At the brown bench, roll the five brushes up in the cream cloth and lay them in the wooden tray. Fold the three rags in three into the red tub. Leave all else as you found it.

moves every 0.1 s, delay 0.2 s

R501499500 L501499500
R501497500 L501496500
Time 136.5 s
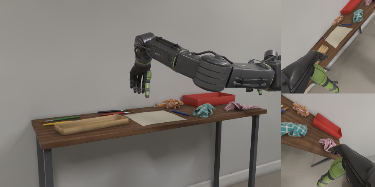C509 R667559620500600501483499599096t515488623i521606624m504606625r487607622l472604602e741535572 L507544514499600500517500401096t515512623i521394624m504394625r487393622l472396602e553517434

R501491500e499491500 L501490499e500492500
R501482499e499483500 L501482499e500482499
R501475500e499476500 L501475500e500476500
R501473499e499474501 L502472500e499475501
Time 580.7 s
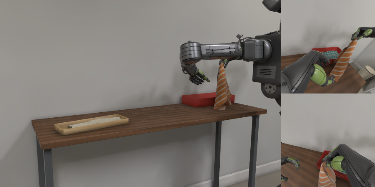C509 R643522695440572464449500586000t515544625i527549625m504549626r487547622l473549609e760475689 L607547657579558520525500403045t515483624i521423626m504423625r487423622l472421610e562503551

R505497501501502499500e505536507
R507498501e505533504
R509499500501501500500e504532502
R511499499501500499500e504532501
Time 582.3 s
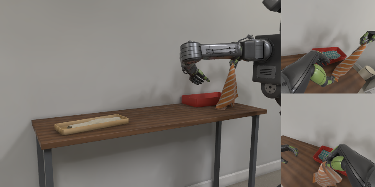C509 R661524693448577463442500581000t514544625i527549625m504549626r487547622l473549609e773517687 L607547657579558520525500403045t515483624i521423626m504423625r487423622l472421610e562503551

hold
R501499499
hold
hold
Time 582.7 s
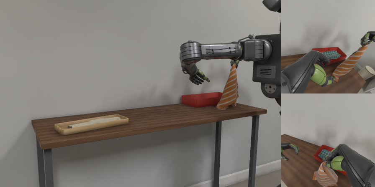C509 R662524693448577462440500580000t514544625i527549625m504549626r487547622l473549609e773518686 L607547657579558520525500403045t515483624i521423626m504423625r487423622l472421610e562503551

hold
hold
hold
R502499500
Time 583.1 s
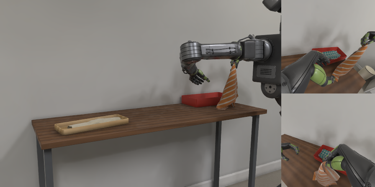C509 R662524693448577462440500580000t514544625i527549625m504549626r487547622l473549609e773518686 L607547657579558520525500403045t515483624i521423626m504423625r487423622l472421610e562503551

hold
hold
hold
hold
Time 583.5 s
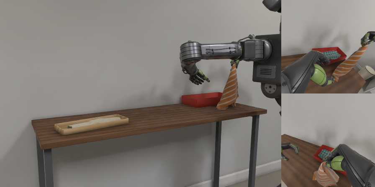C509 R663524693448577462440500580000t514544625i527549625m504549626r487547622l473549609e773517686 L607547657579558520525500403045t515483624i521423626m504423625r487423622l472421610e562503551

hold
hold
hold
hold
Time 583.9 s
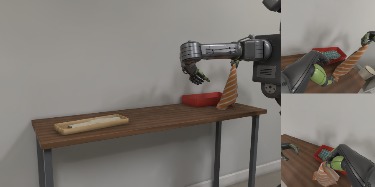C509 R663524693448577462440500580000t514544625i527549625m504549626r487547622l473549609e774517686 L607547657579558520525500403045t515483624i521423626m504423625r487423622l472421610e562503551

hold
hold
hold
R501498499500501499500
R501497499500502499500
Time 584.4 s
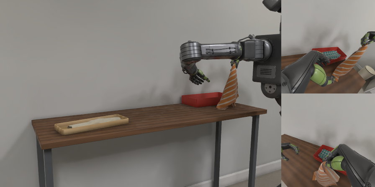C509 R663524693448577462440500580000t514544625i527549625m504549626r487547622l473549609e774517686 L607547657579558520525500403045t515483624i521423626m504423625r487423622l472421610e562503551

R501495499501502498500
R502495500501502497500
R502494500501503497500
R503492500501504497500
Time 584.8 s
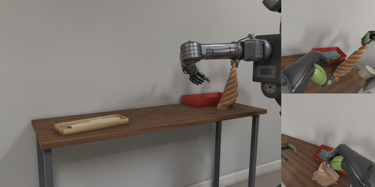C509 R663523693450578464443501582000t514544625i527549625m504549626r487547622l473549609e772516687 L607547657579558520525500403045t515483624i521423626m504423625r487423622l472421610e562503551

R503491500501505496500
R502490500501505495500
R502490499501505495500
R503490500502506494500
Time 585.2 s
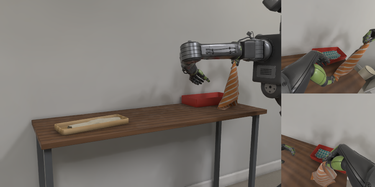C509 R664520693452582468449503586000t515544625i527549625m504549626r487547622l473549609e769513689 L607547657579558520525500403045t515483624i521423626m504423625r487423622l472421610e562503551

R503489500502506494500
R502489500502506494500
R503489500501506494500
R503488500501506495500
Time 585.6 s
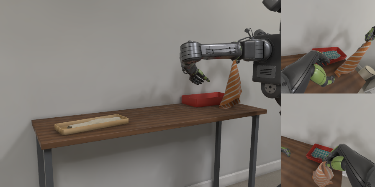C509 R665516694457586474457505590000t515544625i527549625m504549626r487547622l473549609e765508692 L607547657579558520525500403045t515483624i521423626m504423625r487423622l472421610e562503551

R503489501502506495500
R502489501502506494500
R502489500501506494500
R503489500501506494500
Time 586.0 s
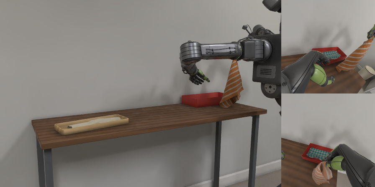C509 R665511695462590480466506594000t515544625i527549625m504549626r487547622l473549609e759503694 L607547657579558520525500403045t515483624i521423626m504423625r487423622l472421610e562503551

R503489500502506494500
R503489500502506494500
R503489500502506495500e490483501
R503489501501506495500e492481500
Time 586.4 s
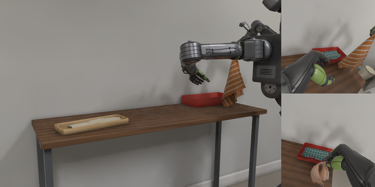C509 R666507695468594485475507597000t515544625i527549625m504549626r487547622l473549609e754497695 L607547657579558520525500403045t515483624i521423626m504423625r487423622l472421610e562503551

R503489501501506494500e491478499
R503488501502506494500e490480499
R503489500502506494500e490480498
R502489500502506495500e492479497
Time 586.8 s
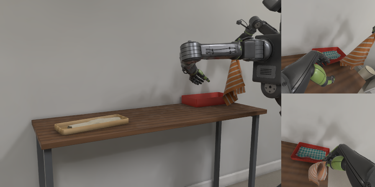C509 R667503696475596490485507599000t515544625i527549625m504549625r487547622l473549609e750488695 L607547657579558520525500403045t515483624i521423626m504423625r487423622l472421610e562503551

R503489501501506495500e492481497
R503489501501506494500e491483497
R503489501502506494500e491482496
R503489500502506495500e492481495
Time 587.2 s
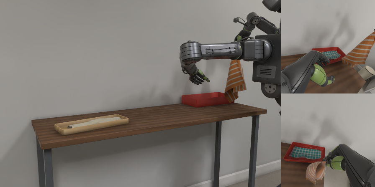C509 R668498697483598493495506600000t515544625i528549625m504549625r487547622l473549609e746480694 L607547657579558520525500403045t515483624i521423626m504423625r487423622l472421610e562503551

R503489500501506495500e493481494
R503489501501506495500e492482494
R503490501502506495500e492483494
R503490501502505495500e494482493
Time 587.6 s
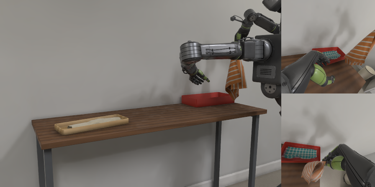C509 R669494697490599497504504600000t515544625i528549625m504549625r487547622l473549609e743472691 L607547657579558520525500403045t515483624i521423626m504423625r487423622l472421610e562503551

R503492500501504495500e495483492
R503492500501504496500e496484492
R502493500501504497500e497486493
R502494500501503498500e497489494
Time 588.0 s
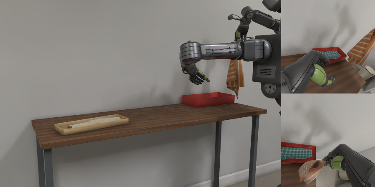C509 R670491698497600499511501599000t515544625i528549625m504549625r487547622l473549609e741464688 L607547657579558520525500403045t515483624i521423626m504423625r487423622l472421610e562503551

R502496500501502498500e498491495
R502497500500502499500e499492496
Re500495497
hold
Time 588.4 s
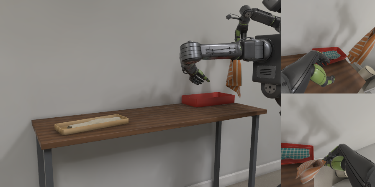C509 R670489698500600500515500599000t515544625i528549625m504549625r487547622l473549609e740460686 L607547657579558520525500403045t515483624i521423626m504423625r487423622l472421610e562503551

hold
hold
hold
hold
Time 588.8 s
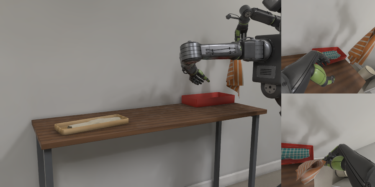C509 R670489698500600500515500599000t515544625i528549625m504549625r487547622l473549609e740460685 L607547657579558520525500403045t515483624i521423626m504423625r487423622l472421610e562503551

hold
hold
hold
hold
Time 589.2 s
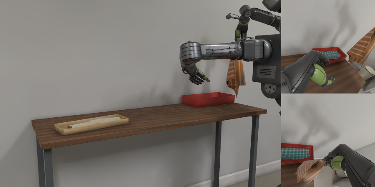C509 R670489698500600500515500599000t515544625i528549625m504549625r487547622l473549609e740460685 L607547657579558520525500403045t515483624i521423626m504423625r487423622l472421610e562503551

hold
hold
hold
hold
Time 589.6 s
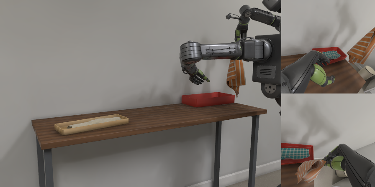C509 R670489698500600500515500599000t515544625i528549625m504549625r487547622l473549609e740460685 L607547657579558520525500403045t515483624i521423626m504423625r487423622l472421610e562503551

hold
hold
hold
hold
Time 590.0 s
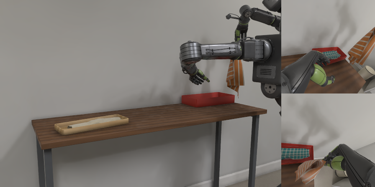C509 R670489698500600500515500599000t515544625i528549625m504549625r487547622l473549609e740460685 L607547657579558520525500403045t515483624i521423626m504423625r487423622l472421610e562503551

hold
hold
hold
hold
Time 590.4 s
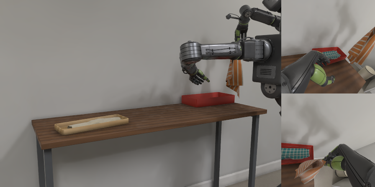C509 R670489698500600500515500599000t515544625i528549625m504549625r487547622l473549609e740460685 L607547657579558520525500403045t515483624i521423626m504423625r487423622l472421610e562503551

hold
hold
hold
hold
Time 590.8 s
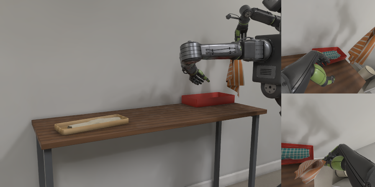C509 R670489698500600500515500599000t515544625i528549625m504549625r487547622l473549609e740460685 L607547657579558520525500403045t515483624i521423626m504423625r487423622l472421610e562503551

hold
hold
hold
hold
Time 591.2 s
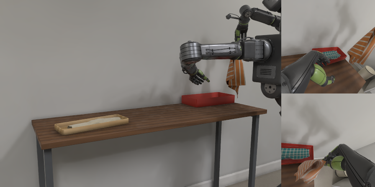C509 R670489698500600500515500599000t515544625i528549625m504549625r487547622l473549609e740460685 L607547657579558520525500403045t515483624i521423626m504423625r487423622l472421610e562503551

hold
hold
hold
hold
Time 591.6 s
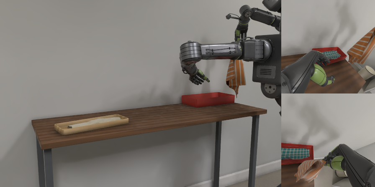C509 R670489698500600500515500599000t515544625i528549625m504549625r487547622l473549609e740460685 L607547657579558520525500403045t515483624i521423626m504423625r487423622l472421610e562503551

hold
hold
hold
hold
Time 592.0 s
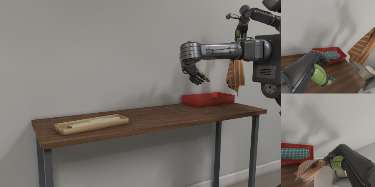C509 R670489698500600500515500599000t515544625i528549625m504549625r487547622l473549609e740460685 L607547657579558520525500403045t515483624i521423626m504423625r487423622l472421610e562503551

hold
hold
hold
hold
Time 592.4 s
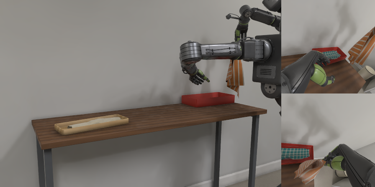C509 R670489698500600500515500599000t515544625i528549625m504549625r487547622l473549609e740460685 L607547657579558520525500403045t515483624i521423626m504423625r487423622l472421610e562503551

hold
L503499500500498500500t500495500i500505500m500504501r500505500l500504500
R501499500e500495497 L505499501500497500500
R501499500500501500500e500492495 L507498503500496500500t500495500i500505500m500505500r500505500
R500499500e499492495 L508498504500495500500t500498500i500502500m500501500r500503500l500503500
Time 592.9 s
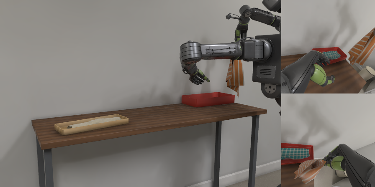C509 R670489698500600500515500599000t515544625i528549625m504549625r487547622l473549609e740459685 L607547657579557522527500404038t515480624i521427626m504426626r487426622l472424610e562503550

R500499501501502500500e498493496 L509499505500493500500t500491498i500505499m500503499
R500499501501502500500e498494496 L511498506500492499500t500497500i500503500m500501500e498490507
R500500501e498495496 L511497505500493499500t500490498i500506499m500504499e498490508
R500500501500501500500e498496497 L509497504500494500500t500503501i500498500m500501500
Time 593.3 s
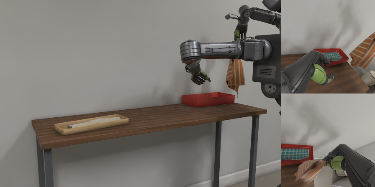C509 R670489698500600501518499598000t515544625i528549625m504548625r487547622l473549609e740456683 L611546660577557530536500407028t515473624i521432625m504429625r487429622l472426610e561501552

R500499500e498496498 L509498504500494500500
R500499500501502500500e497496498 L510498505501494499500
R499500501501502500500e497495496 L511498506501492499500
R499500502501502500500e497494495 L513496507501490499500
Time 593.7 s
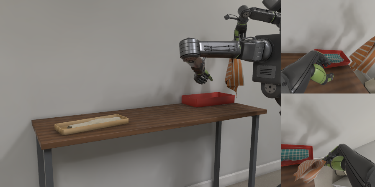C509 R669489699500600501519499598000t515544625i528549625m504548625r487547622l473549609e739454682 L615545662575556536543500410030t515475624i521430625m504430625r487429622l472426610e561501555

R499499501500502500500e497494495 L515495508501488499500t500501500
R499500501500502500500e496494495 L515495509501488499500
R499500502501502500500e496494495 L515496509501489499500
R499500502501503500500e496494495 L515496508501490499500
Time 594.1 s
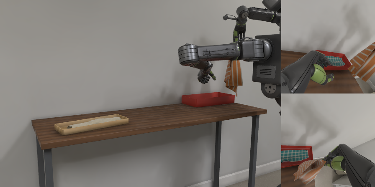C509 R668490700501600501522498597000t515544625i528549625m504548625r487547622l473549609e738451680 L621544665569555547556500417031t515476624i521430625m504430625r487429622l472426610e560507559

R499500501e496494495 L516496507502490499500
R498500501500502500500e496494495 L516497507502490499500
R499499501501503500500e495494495 L515497507502490499500
R499499501e495494495 L514498506501490499500
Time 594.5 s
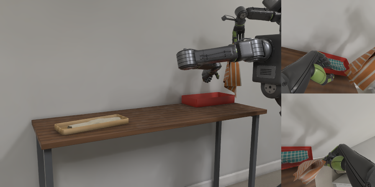C509 R666490701501600502526498597000t515544625i528549625m504548625r487547622l473549609e736449678 L627543669562552558568501427032t515477624i521430625m504430625r487429622l472426610e560513570

R499500501501502500500e496494495 L515498506501490498500
R499500501501502500500e495494495 L515497506502490499500
R498500501501502500500e495495494 L515498506502490499500
R498500502500502500500e495495494 L514498506502490499500
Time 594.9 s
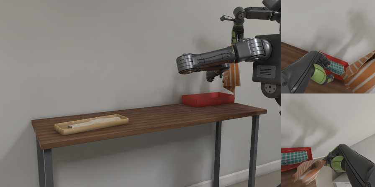C509 R665491702502600504529496596000t515544625i528549625m504549625r487547622l473549609e734446675 L632542672554550568578501438032t515477624i521430625m504430625r487429622l472426610e563519583

R499499501500503500500e495495494 L514498506502490499500
R499499501501503500500e495495495 L514498506502490499500e520526531
R498500501 L514498505502490499500e525532527
R498500501501502500500 L514498505502490499500e526531525
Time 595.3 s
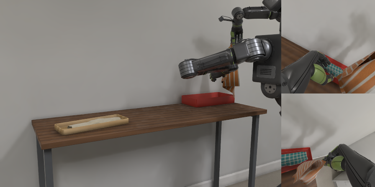C509 R664491703502600504532495594000t515544625i528549625m504549625r487547622l473549609e732444673 L637541676544547577587501450032t515477624i521430625m504430625r487429622l472426610e570528597

R499500501 L513498505502491499500e525525523
R499500501500502500500 L511499504501492499500e523520519
R499499500 L509499504501493499500e520516514
R499499500500501500500 L508498503501495499500e518514510
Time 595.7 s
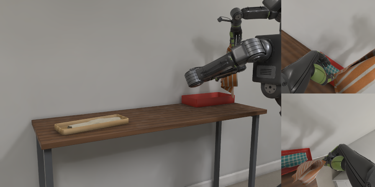C509 R663491703502600505535495594000t515544625i528549625m504549625r487547622l473549609e730444672 L642541678534544583593500462032t515477624i521430625m504430625r487429622l472426610e581540607

R500499499501501500500 L506499501501496500500e514512507
R500499499 L504499501501497500500e510510504
R500499499
hold
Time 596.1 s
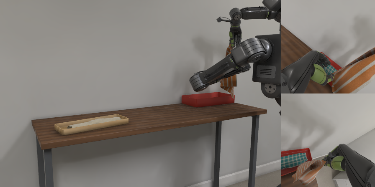C509 R663491704502600505536494593000t515544625i528549625m504549625r487547622l473549609e729444672 L644541680528543586595500469032t515477624i521430625m504430625r487429622l472426610e587545610

hold
hold
hold
hold
hold
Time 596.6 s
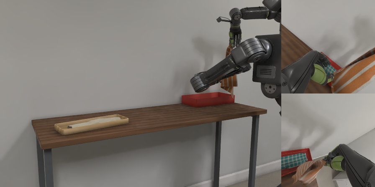C509 R662491704502600505536494593000t515544625i528549625m504549625r487547622l473549609e729444672 L644540680528542586595500469032t515477624i521430625m504430625r487429622l472426610e587545610

hold
L502500501t500498500i500501500m500502500r500502500l500502500e503504499
L502501503t500496499m500501500l500503500e506508498
L503503505501499500500t501489498i500504500m500502500e508510499
L504503507t500496499i500501500m500501500e509510500
